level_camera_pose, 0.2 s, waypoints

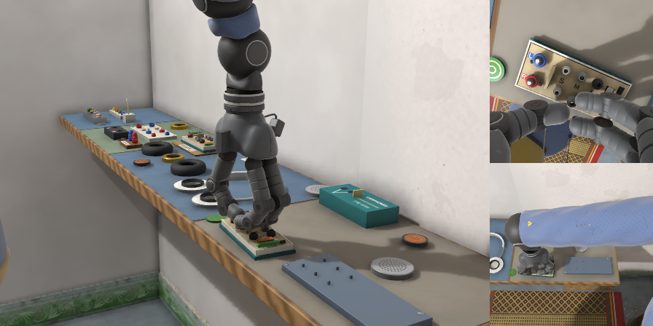R -2 327 853, 0 100 0, 68 1 -73, 2, tips 0 -13 159, 15 13 160, -15 9 159. Camera 361, 0 26 97, 100 0 0
R500582463500600500568501427002t500500500i500500500m500500500

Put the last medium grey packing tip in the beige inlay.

R500582463500600501569501427000t500502499i500497499
